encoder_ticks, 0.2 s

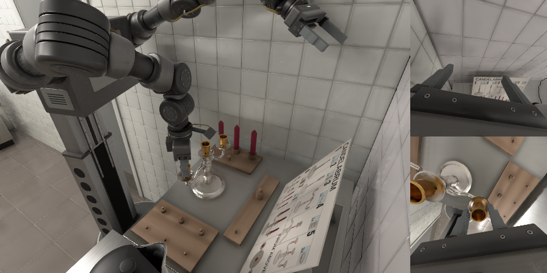R joints 109 22 -127 112 -57 6 -27, 486 -192 1035, 0 0 -100, 38 -92 0, 41. L joints 116 -22 131 31 48 2 47, 845 4 1371, 75 -40 -53, -46 -89 2, 110. Torso joints 856. Camera 742 -690 1507, -29 79 -54, 95 31 -5
3293,2302,603,3318,1404,2121,1740,41,3364,1794,3541,2400,2589,2069,2583,110,856

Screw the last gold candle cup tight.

3293,2305,609,3318,1399,2123,1403,41,3364,1796,3542,2395,2589,2072,2585,110,855
